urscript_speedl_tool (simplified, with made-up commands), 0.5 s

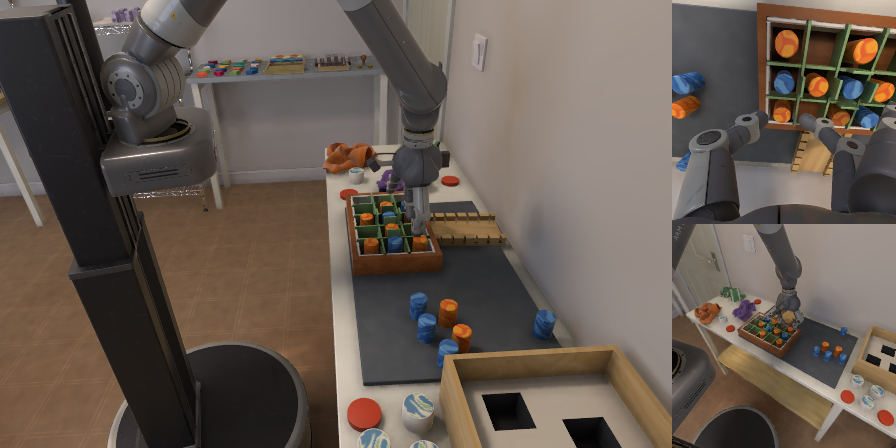R 151 508 826, 0 100 0, -6 0 100, 42, tips 0 -34 176, 30 124 157, 0 31 178, -30 124 157. Camera 1453, -2 53 85, 100 4 0

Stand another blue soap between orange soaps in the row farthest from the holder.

speedl(in_tool([0.025, -0.220, 0.001, -0.01, 0.00, 0.93]), a=5)
rq_move(186)
set_thumb([0.000, 0.000, 0.000])
set_index([0.000, 0.000, 0.000])
set_middle([0.000, 0.000, 0.000])
set_ring([0.000, 0.000, 0.000])
